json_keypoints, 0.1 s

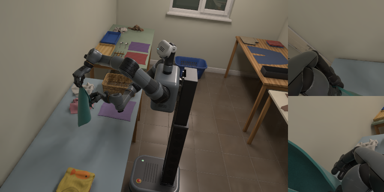R 569 118 1074, 82 38 -44, 43 -90 1, 35, tips 17 20 124, 26 73 125, 6 72 125, -15 73 121. L 610 183 1245, 4 8 -100, -58 -81 -9, 0, tips 12 -37 123, 23 -47 124, 6 -53 126, -13 -48 121. Base. Camera 62 1423 2098, 7 -82 -57, -98 -15 9
{"right": {"points": [471.1, 72.3, 1126.6, 557.2, 143.0, 1074.1, 580.8, 92.8, 1074.5], "thumb": [17.2, 20.3, 124.0], "index": [25.9, 72.6, 124.8], "middle": [5.6, 72.0, 125.1], "ring": [-14.9, 72.7, 121.2]}, "left": {"points": [606.1, 173.9, 1364.2, 604.6, 175.3, 1243.8, 616.3, 191.5, 1245.5], "thumb": [11.8, -36.9, 123.2], "index": [23.5, -47.0, 123.8], "middle": [5.6, -52.5, 126.2], "ring": [-12.6, -47.9, 121.0]}, "base": [0.0, 0.0, 0.000]}

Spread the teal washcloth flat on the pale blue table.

{"right": {"points": [472.0, 76.4, 1118.0, 559.9, 143.1, 1065.4, 579.7, 101.0, 1065.8], "thumb": [17.2, 25.2, 124.0], "index": [25.4, 67.7, 124.8], "middle": [5.6, 66.1, 125.1], "ring": [-14.9, 67.9, 121.2]}, "left": {"points": [606.0, 173.8, 1364.4, 604.6, 175.2, 1244.0, 616.2, 191.4, 1245.7], "thumb": [20.8, -67.5, 109.4], "index": [21.8, -30.4, 115.4], "middle": [5.6, -39.7, 120.0], "ring": [-13.2, -48.6, 121.0]}}
